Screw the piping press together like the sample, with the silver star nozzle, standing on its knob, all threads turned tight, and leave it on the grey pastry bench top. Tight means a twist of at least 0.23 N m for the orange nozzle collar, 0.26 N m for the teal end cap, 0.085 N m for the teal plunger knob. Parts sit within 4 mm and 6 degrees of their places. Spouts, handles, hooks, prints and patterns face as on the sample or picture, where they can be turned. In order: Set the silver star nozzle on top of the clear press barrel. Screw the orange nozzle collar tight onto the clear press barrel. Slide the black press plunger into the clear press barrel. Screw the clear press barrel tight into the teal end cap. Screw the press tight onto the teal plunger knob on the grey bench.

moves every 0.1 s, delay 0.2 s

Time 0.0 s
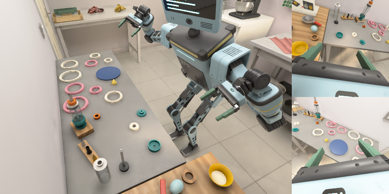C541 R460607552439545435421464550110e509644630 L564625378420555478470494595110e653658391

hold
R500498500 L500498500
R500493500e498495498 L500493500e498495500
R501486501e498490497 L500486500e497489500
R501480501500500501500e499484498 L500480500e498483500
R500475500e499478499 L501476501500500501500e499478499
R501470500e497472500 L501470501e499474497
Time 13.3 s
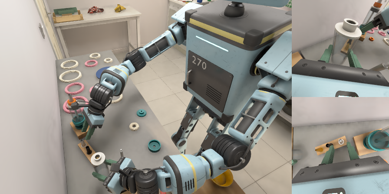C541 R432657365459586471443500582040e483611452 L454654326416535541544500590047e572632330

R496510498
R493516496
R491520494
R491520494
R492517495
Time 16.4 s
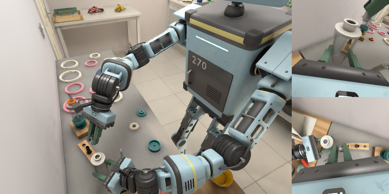C541 R453630337474587458415500552016e488595434 L454654326416535541544500590047e572632331

R512487490499495500500
R505494496
R501498498500499500500
hold
hold
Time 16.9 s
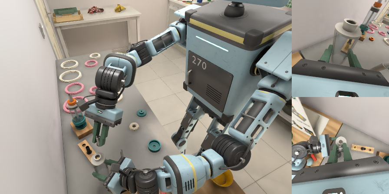C541 R460622330479587455409500542016e491590429 L454654326416535541544500590047e572632331

R498503496
R496507491
R494512486
R493514484
R495515490
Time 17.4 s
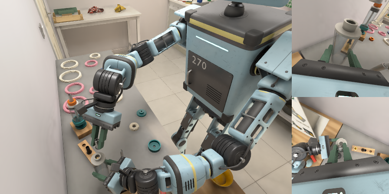C541 R459624328480587455409500542016e493589426 L454654326416535541544500590047e572632331

R498513497
R499511500
R499508500
hold
hold
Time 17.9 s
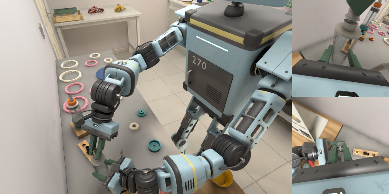C541 R457631324479587455409500542016e499588420 L454654326416535541544500590047e572632331

hold
hold
hold
R500501500500500500540
hold
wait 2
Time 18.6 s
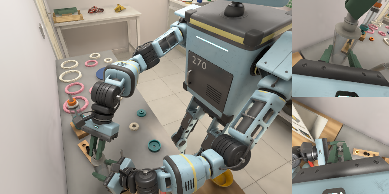C541 R457632324480587455409500542016e499588420 L454654326416535541544500590047e572632331

hold
hold
hold
hold
R500498501
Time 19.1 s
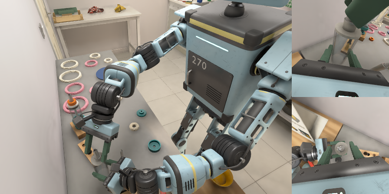C541 R457632324479587455409500542056e499588420 L454654326416535541544500590047e572632331

R501493502
R502486504
R502475509500501499500
R501466516501502498500
R496464527502505496500e481495520
